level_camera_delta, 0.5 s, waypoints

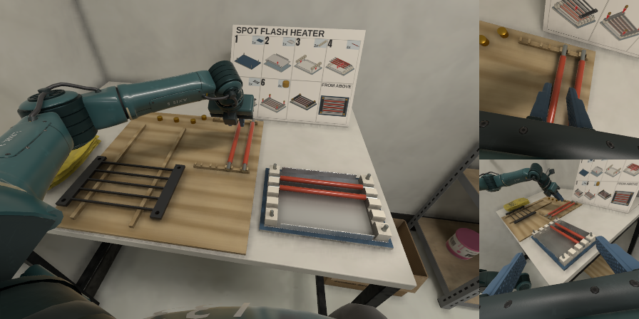R 395 274 179, -70 31 65, 68 0 73, 110. L -10 392 584, 10 85 52, 99 -3 -15, 25. Base. Camera 470, 0 68 73, 100 0 0

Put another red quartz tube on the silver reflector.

R500500500 L500551501500500500500
